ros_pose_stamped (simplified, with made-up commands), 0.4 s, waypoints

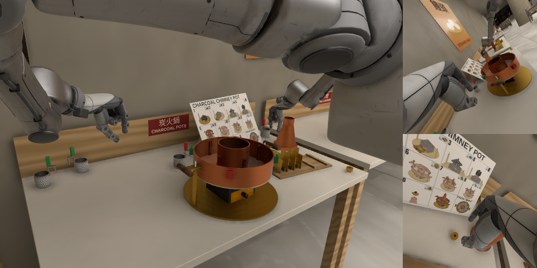R 717 -464 150, -1 1 -100, 96 -27 -1, 26, tips 14 21 134, 16 80 135, 7 47 80, -11 43 71. L 545 361 321, 18 -38 -91, -38 82 -42, 8, tips 16 -33 134, 17 -67 136, 7 -47 80, -11 -43 71. Base. Camera -149 594 577, 77 -55 -34, -57 -82 3
right_pose: {position: {x: 0.7168, y: -0.4641, z: 0.1501}, orientation: {x: -0.796, y: -0.605, z: 0.000, w: 0.005}}
right_gripper: {position: 0.0261}
right_thumb: {thumb_x: 0.0137, thumb_y: 0.0210, thumb_z: 0.1339}
right_index: {index_x: 0.0162, index_y: 0.0800, index_z: 0.1350}
right_middle: {middle_x: 0.0071, middle_y: 0.0466, middle_z: 0.0802}
right_ring: {ring_x: -0.0105, ring_y: 0.0435, ring_z: 0.0712}
left_pose: {position: {x: 0.5453, y: 0.3611, z: 0.3210}, orientation: {x: -0.212, y: 0.953, z: -0.212, w: 0.046}}
left_gripper: {position: 0.0079}
left_thumb: {thumb_x: 0.0157, thumb_y: -0.0330, thumb_z: 0.1342}
left_index: {index_x: 0.0166, index_y: -0.0674, index_z: 0.1357}
left_middle: {middle_x: 0.0071, middle_y: -0.0469, middle_z: 0.0798}
left_ring: {ring_x: -0.0107, ring_y: -0.0434, ring_z: 0.0709}
base: {forward: 0.0000, left: 0.0000, turn_left: 0.000}

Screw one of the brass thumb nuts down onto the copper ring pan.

right_pose: {position: {x: 0.7281, y: -0.4780, z: 0.0506}, orientation: {x: -0.846, y: -0.533, z: -0.001, w: 0.000}}
right_gripper: {position: 0.0262}
right_thumb: {thumb_x: 0.0135, thumb_y: 0.0213, thumb_z: 0.1342}
right_index: {index_x: 0.0160, index_y: 0.0791, index_z: 0.1354}
right_middle: {middle_x: 0.0071, middle_y: 0.0467, middle_z: 0.0803}
right_ring: {ring_x: -0.0106, ring_y: 0.0439, ring_z: 0.0707}
left_pose: {position: {x: 0.5468, y: 0.3601, z: 0.3191}, orientation: {x: -0.212, y: 0.953, z: -0.213, w: 0.046}}
left_gripper: {position: 0.0077}
left_thumb: {thumb_x: 0.0157, thumb_y: -0.0333, thumb_z: 0.1338}
left_index: {index_x: 0.0165, index_y: -0.0672, index_z: 0.1357}
left_middle: {middle_x: 0.0070, middle_y: -0.0469, middle_z: 0.0799}
left_ring: {ring_x: -0.0107, ring_y: -0.0436, ring_z: 0.0705}
base: {forward: 0.0000, left: 0.0000, turn_left: 0.001}
